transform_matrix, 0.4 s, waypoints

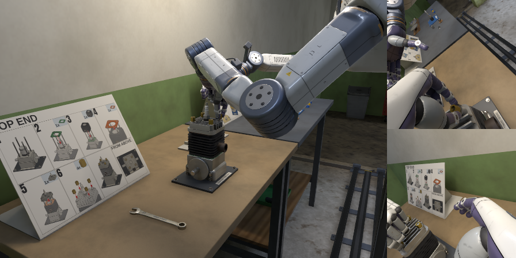R 490 -161 252, -7 82 -57, 100 9 0, 96, tips 15 -20 119, 21 114 120, 4 115 121, -13 115 117, -28 112 97. L 461 -5 214, 0 0 -100, 25 97 0, 2, tips 14 -34 125, 17 -57 125, 7 -45 69, -10 -41 62, -22 -41 56. Base. Camera 269 975 469, 26 -92 -29, -96 -28 0
right matrix: -0.054 0.996 -0.075 0.490 0.567 0.092 0.819 -0.161 0.822 0.002 -0.569 0.252; gripper: 0.096; thumb: 0.015 -0.020 0.119; index: 0.021 0.114 0.120; middle: 0.004 0.115 0.121; ring: -0.013 0.115 0.117; little: -0.028 0.112 0.097
left matrix: -0.967 0.253 0.002 0.461 0.253 0.967 -0.002 -0.005 -0.003 -0.002 -1.000 0.214; gripper: 0.002; thumb: 0.014 -0.034 0.125; index: 0.017 -0.057 0.125; middle: 0.007 -0.045 0.069; ring: -0.010 -0.041 0.062; little: -0.022 -0.041 0.056
base: 0.000 0.000 0.000

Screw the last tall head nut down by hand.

right matrix: -0.054 0.996 -0.075 0.490 0.566 0.092 0.819 -0.161 0.822 0.002 -0.569 0.252; thumb: 0.016 -0.021 0.119; index: 0.021 0.114 0.119
left matrix: -0.967 0.253 0.002 0.461 0.253 0.967 -0.002 -0.006 -0.003 -0.001 -1.000 0.214; gripper: 0.000; thumb: 0.013 -0.050 0.122; index: 0.021 -0.043 0.121; middle: 0.007 -0.045 0.068; little: -0.021 -0.041 0.056
